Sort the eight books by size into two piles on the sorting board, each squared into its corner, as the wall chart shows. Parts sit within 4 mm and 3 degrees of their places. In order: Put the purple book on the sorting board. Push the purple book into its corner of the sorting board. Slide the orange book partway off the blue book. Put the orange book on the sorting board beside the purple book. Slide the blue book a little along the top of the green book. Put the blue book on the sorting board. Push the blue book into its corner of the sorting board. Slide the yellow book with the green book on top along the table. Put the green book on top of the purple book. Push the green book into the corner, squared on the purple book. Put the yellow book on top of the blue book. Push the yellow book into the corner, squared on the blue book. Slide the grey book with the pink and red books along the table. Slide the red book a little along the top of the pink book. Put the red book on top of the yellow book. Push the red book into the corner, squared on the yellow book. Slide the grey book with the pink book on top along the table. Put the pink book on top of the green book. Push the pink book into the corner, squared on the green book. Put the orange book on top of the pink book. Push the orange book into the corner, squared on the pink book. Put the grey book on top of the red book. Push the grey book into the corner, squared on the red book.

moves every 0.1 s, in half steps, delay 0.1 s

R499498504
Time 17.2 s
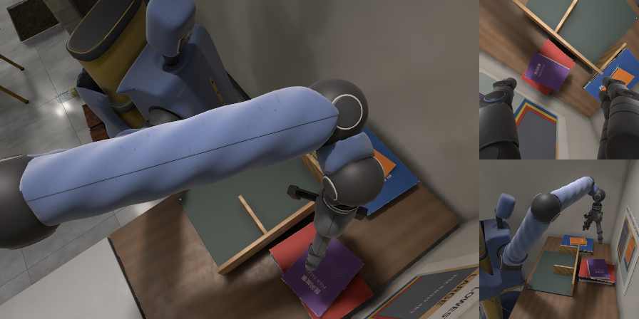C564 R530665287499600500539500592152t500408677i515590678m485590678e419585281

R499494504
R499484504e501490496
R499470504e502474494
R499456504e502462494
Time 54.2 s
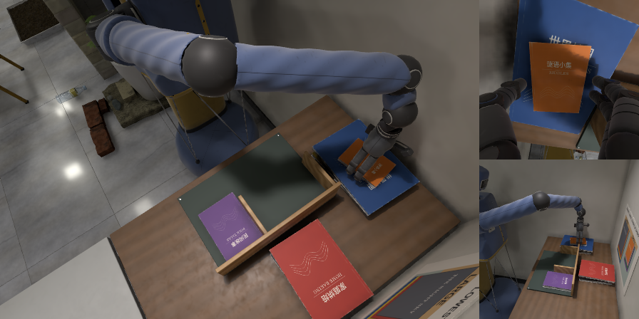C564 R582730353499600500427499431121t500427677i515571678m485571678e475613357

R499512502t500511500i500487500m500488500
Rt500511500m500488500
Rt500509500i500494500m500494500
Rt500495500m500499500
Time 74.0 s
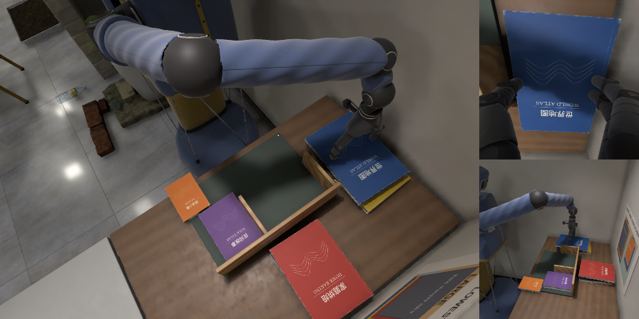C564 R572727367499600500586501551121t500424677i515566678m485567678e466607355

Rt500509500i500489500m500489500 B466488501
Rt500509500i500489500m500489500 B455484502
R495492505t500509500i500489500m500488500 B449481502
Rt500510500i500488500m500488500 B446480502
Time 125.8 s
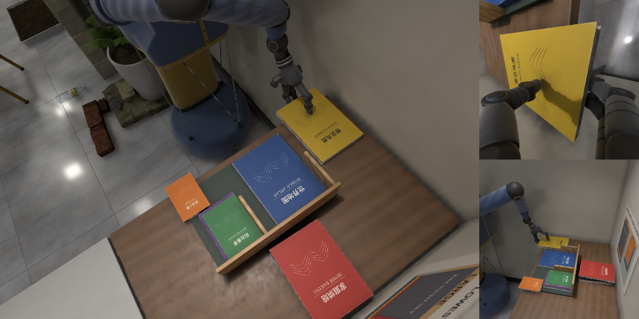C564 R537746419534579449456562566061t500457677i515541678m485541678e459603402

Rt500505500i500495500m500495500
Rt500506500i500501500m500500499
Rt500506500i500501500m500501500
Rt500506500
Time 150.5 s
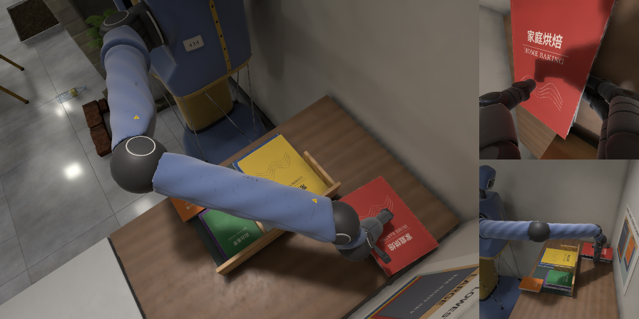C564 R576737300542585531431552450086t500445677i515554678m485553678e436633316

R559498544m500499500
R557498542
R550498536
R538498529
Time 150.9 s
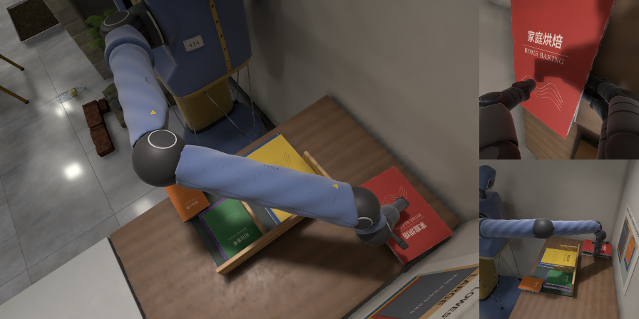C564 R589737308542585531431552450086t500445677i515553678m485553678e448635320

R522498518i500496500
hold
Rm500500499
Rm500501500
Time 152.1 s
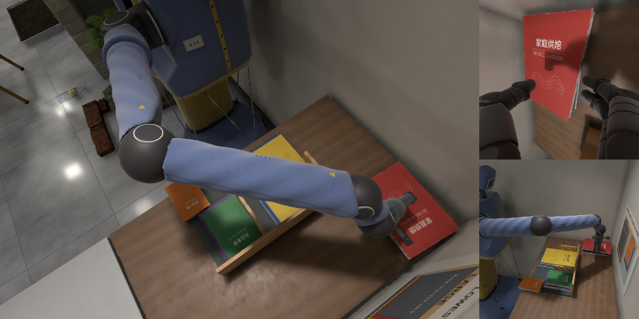C564 R586723307545585526426552458086t500445677i515552678m485554678e442628319

R509476519497568512500t500482500i500521500m500520500
R511492521496572514500t500477500i500521501m500524500
R513494522498574514500t500473500i500522501m500526500e543482524
R511494521501574513500t500475496i500524496m500527494
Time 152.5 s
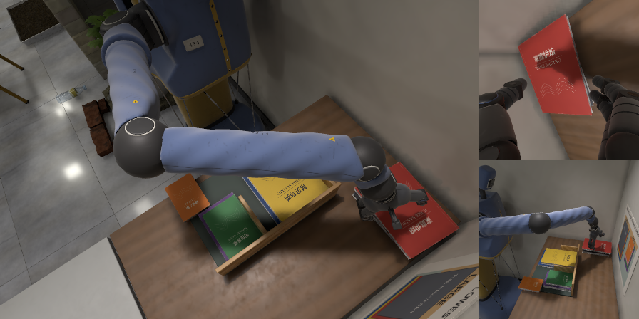C564 R588718310543590498410543506137t500419677i515577679m485580679e444623322

R511494521501572513500t500473489i500530488m500527488
R511494520503572513500t500484491
R513494520505574514500t500487492
R513496520507574512500e594488560
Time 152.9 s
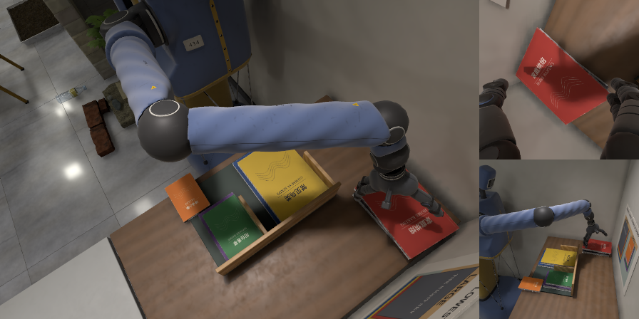C564 R590717313529594481423534554152t500395668i515605668m485606668e458621329

R513498520508574510500t500496497e596464577
R512494518508574510500t500499499e595460585
R512492518510572509500e592474584
R510494515511572507500e586486581
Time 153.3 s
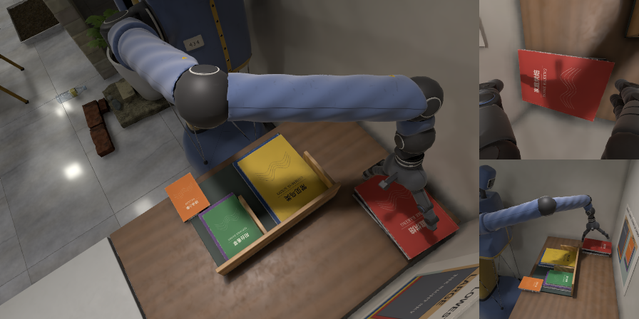C564 R592717316513597477456526586152t500391665i515607667m485607667e472615341

R511496513511572505500e579496577
R510496515512572503500e571510566
R510494515512574501500e563520558
R509494515511572499500e553520549
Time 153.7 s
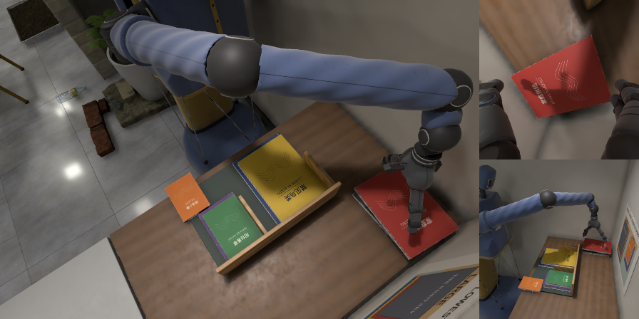C564 R594716319499599483508517598152t500391665i515607667m485607667e487612356

R509494515511572497500e542522538
R507494514512572495500e529520524
R507494514510572492500e518514511
R505496512508568492500e505512497
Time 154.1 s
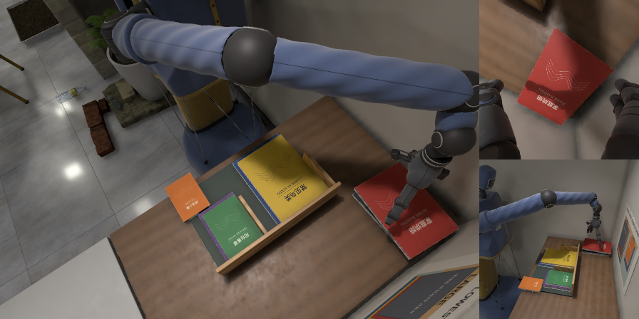C564 R597715323496600495565507576152t500391665i515607667m485607667e495615363

R503496511508562492500e495512486
R502496509506546493500e494514484
R500496506503528495500e499514487
R500498506501512498500
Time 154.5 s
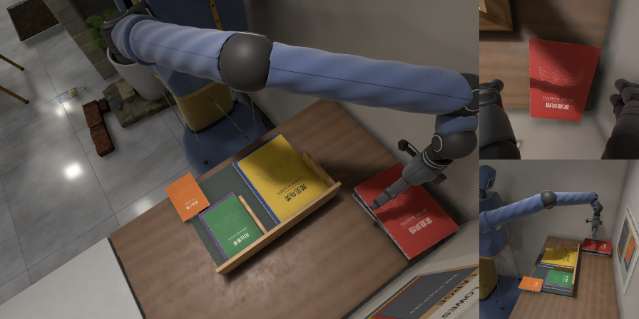C564 R598715324499600499587501550152t500391665i515607667m485607667e493615361

R498498506500504500500
R499498504
hold
hold
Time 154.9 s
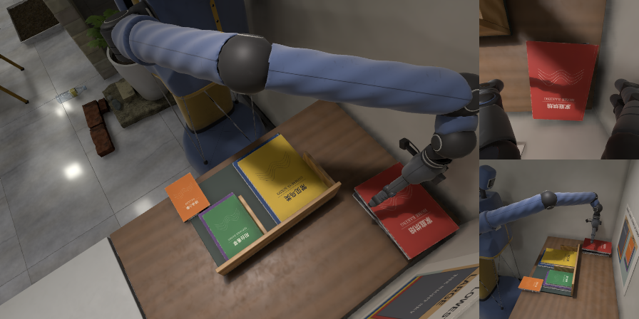C564 R598715324500600500589501546152t500391665i515607667m485607667e492615360

hold
hold
hold
R497500503
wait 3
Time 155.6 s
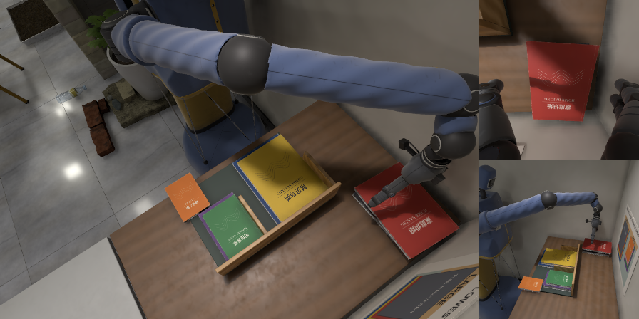C564 R597715324500600500589501546152t500391665i515607667m485607667e492615360

R503512497
R508530492
R514554487
R519568482
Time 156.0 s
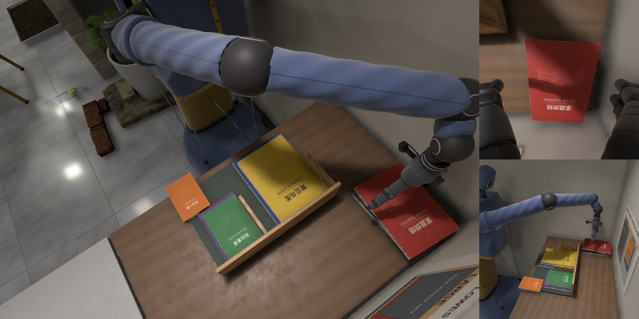C564 R599720323499600500589501547152t500391665i515607667m485607667e495621360

R514570485
R508558494
R502540501499500498500
R499528502
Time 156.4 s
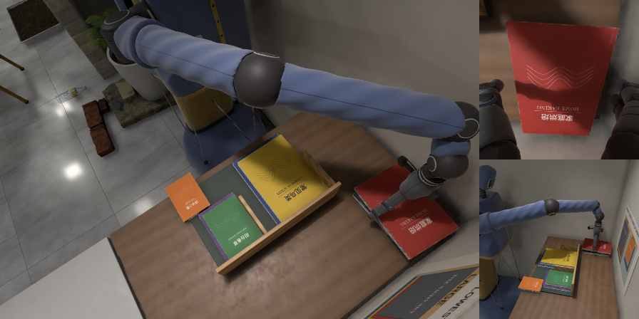C564 R601735320499600500589501547152t500391665i515607667m485607667e498631360

R498512501
hold
hold
Rt500504503i500497502m500497502
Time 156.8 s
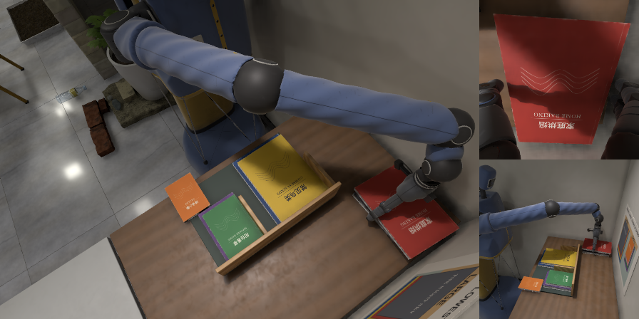C564 R601737320500600500588500547152t500391665i515607667m485607667e498632359

Rt500512508i500489508m500490508
Rt500512508m500490508
Rt500510506i500490507m500489507
Rt500502500i500500499m500499499
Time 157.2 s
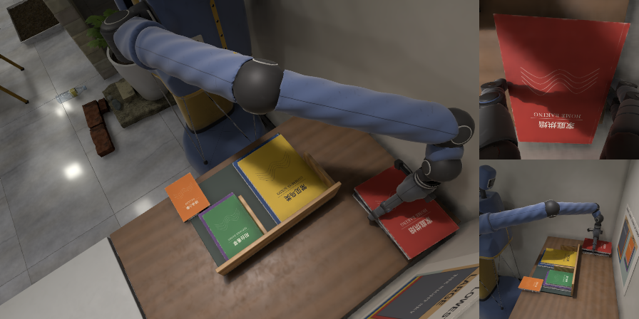C564 R601737320500600500589500547152t500399671i515600672m485601673e498632359

Rt500511505i500493502m500493502
Rt500521508i500486505m500486505
Rt500523509i500484506m500484506
Rt500524509i500483507m500482507
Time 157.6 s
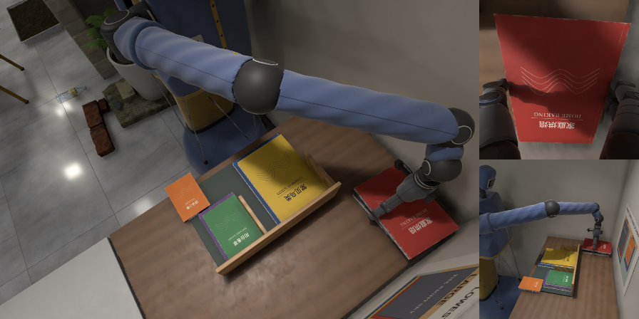C564 R601737320500600500589500547152t500400671i515599672m485600672e498632359

R495500511i500482507
R488500522
R480498538
R475498549e471480476
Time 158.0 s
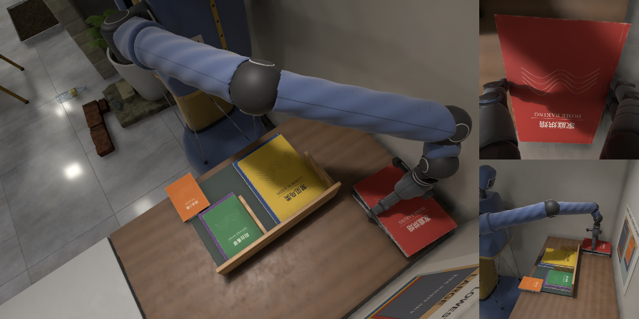C564 R599737324500600499589500547152t500401672i515599672m485599672e494629355

R478498544
R484498531t500517507i500487506m500487506
R492498514t500506503i500496502m500496502
Rt500499499i500501499m500501499
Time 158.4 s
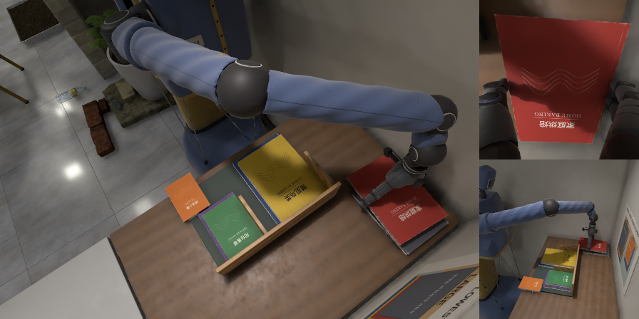C564 R596737330500600499588500547152t500401672i515600672m485600672e490626352

Rt500498498i500502498m500502498
R499498504t500498499
hold
hold
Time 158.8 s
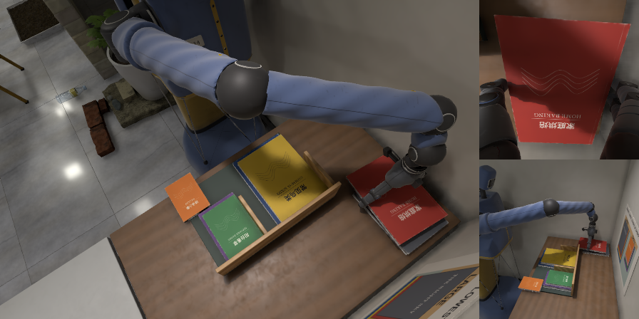C564 R596737330500600500588500547152t500397670i515602670m485602670e490626352

hold
hold
R499486502
R499470504t500503502i500500501m500500501
R499442504t500511507i500492506m500492506
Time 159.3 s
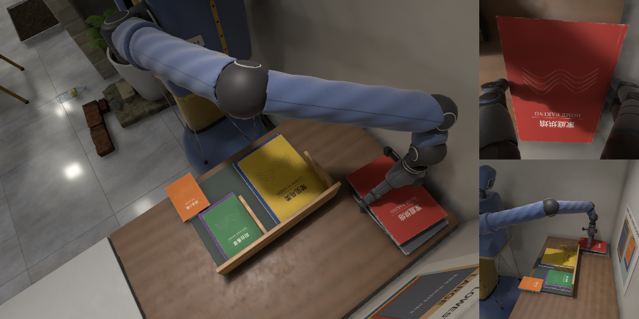C564 R596735330500600500588500547152t500398670i515602670m485602670e489624352

R499420502
R499410502t500511505i500489507m500489507
R499416504t500509501i500489504m500489504e508452533
R499438502i500488502m500488502e510458534
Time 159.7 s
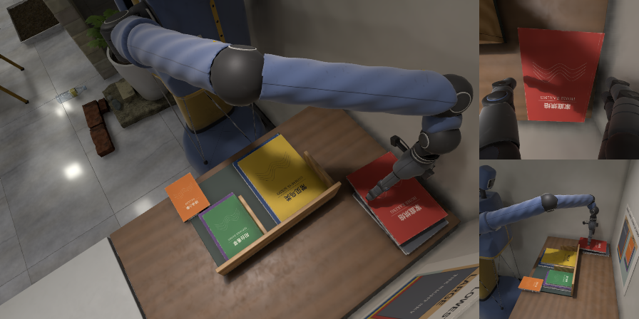C564 R596717330500600500588500547152t500411677i515592677m485592677e488614356

R499460502i500489501m500490501e512476526
R498482501t500499500i500488500m500488500e510494515
R500492500t500504500i500488500m500488500
R499496502t500510500i500489500m500488500
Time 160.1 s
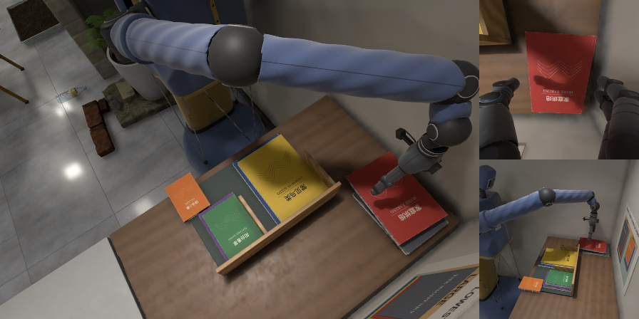C564 R596712330500600500589500546142t500414677i515578678m485578678e488609359

Rt500511500i500489500m500489500
Rt500510500i500488500m500488500
Rt500508500i500488500m500488500
Rt500508500i500488500m500488500
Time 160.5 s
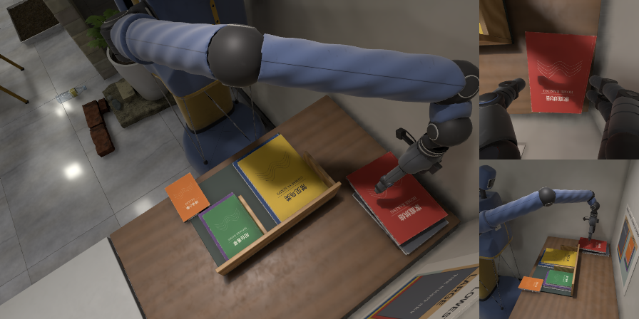C564 R596712330500600500589500547112t500427677i515562678m485562678e488609360

Rt500508500i500488500m500488500
Rt500509500i500488500m500488500
Rt500510500i500488500m500488500
Rt500510500i500488500m500488500
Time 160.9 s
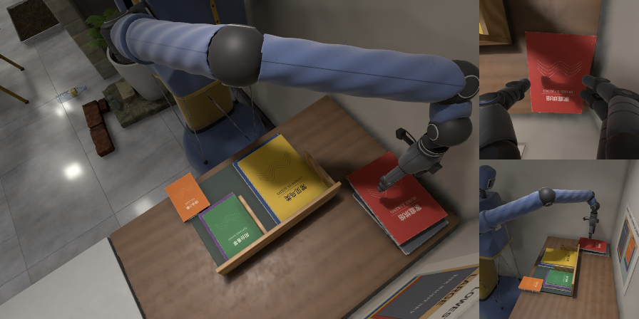C564 R596712330500600500589500547088t500438677i515548678m485548678e488609360

Rt500510500i500495500m500495500 B495497500
Rt500510500i500495500m500495500 B485491500
Rt500510500i500496500m500496500 B473483501
Rt500511500 B462476501
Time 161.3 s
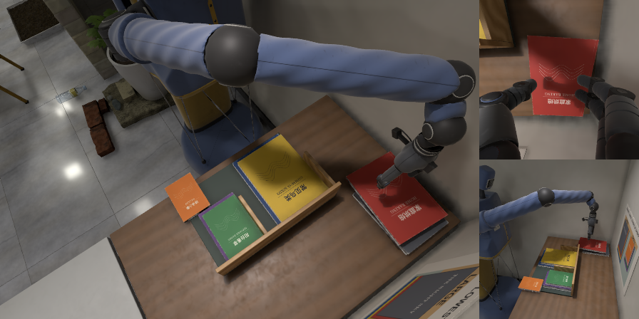C564 R590713333500600500588501547069t500450677i515541678m485541678e482608363

Rt500502500 B455472501
Rt500511498i500490498m500490498 B451470501
Rt500505500i500499500m500499500 B451470501
Rt500509499i500495499m500495499 B454472500
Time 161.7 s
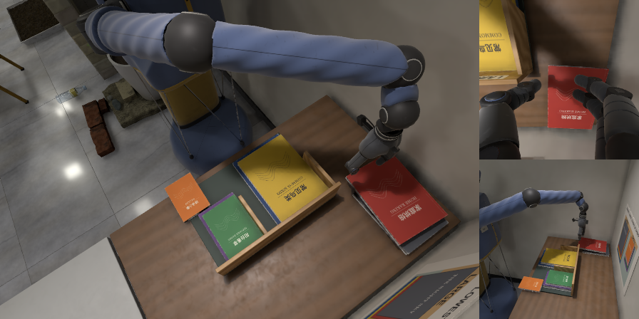C564 R568712344500600500588500547052t500460676i515534677m485534677e461609373

Rt500500501i500505501m500505501 B461476500
Rt500499500 B472483500
B484490500
hold
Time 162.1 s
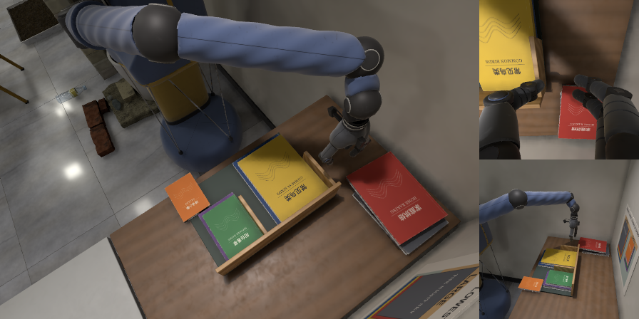C564 R555711350500600500588500547055t500460677i515538678m485538678e448610380

hold
hold
hold
hold
